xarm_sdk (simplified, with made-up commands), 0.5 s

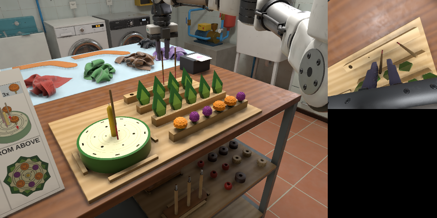R 891 -153 1003, 0 0 -100, -27 -96 0, 22. Base. Camera 153 367 1273, 71 -50 -50, -59 -81 -3
arm.set_servo_cartesian([890.7, -153.0, 1002.7, -179.9, -0.1, -15.7])
arm.set_gripper_position(168)
base.move(0.0, 0.0, 0.0)

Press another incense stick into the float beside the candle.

arm.set_servo_cartesian([890.6, -153.0, 996.7, -179.9, -0.2, -15.8])
arm.set_gripper_position(0)
base.move(0.1, 0.1, 0.0)
